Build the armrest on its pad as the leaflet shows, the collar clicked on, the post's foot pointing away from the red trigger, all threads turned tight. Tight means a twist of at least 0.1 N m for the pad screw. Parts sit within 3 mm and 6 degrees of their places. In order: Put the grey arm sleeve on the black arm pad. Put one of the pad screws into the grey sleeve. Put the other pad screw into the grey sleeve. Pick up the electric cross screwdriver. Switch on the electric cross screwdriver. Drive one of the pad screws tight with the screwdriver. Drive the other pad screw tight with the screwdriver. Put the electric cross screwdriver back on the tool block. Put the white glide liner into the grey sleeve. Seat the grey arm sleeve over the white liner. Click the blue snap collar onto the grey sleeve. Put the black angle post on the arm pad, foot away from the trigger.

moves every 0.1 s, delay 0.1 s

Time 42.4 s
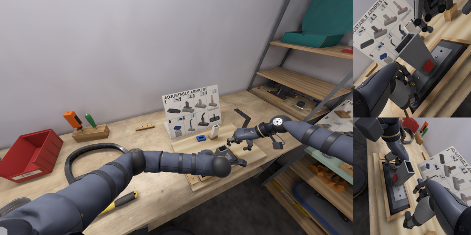C542 R580635343500600500406500535034t516514611i516581615m506543575r490540566l479539560e631565267 L541652327500600500509500400007t517470606i518439608m506457570r490460563l479460557e462607306 E507541

Rt501511499i501490499 Li500498500m500500502l500500502
Rt500504500i500499500 Lm500500502r500500502
Rt500502499i501496498m500500498r500500498l500500499 Ll500501501
Rt500500499i501495500m500501500r500499500l501500500
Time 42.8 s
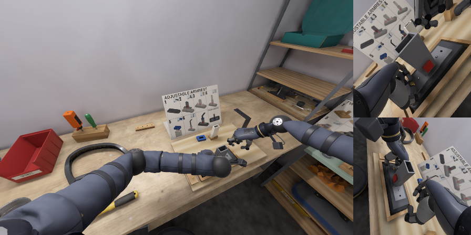C542 R580635343500600500406500535016t517526607i517570608m506543575r490540566l479539560e631565267 L541652327500600500509500400010t517471606i518435608m506457573r490460565l479460559e462607306 E507541

Rt500501500i500495500r500500501
Rt500502501i500497501m500500501r500500501
Rt500502500i500497499
Rt501508497i502491496m500500497r500500497l500500498
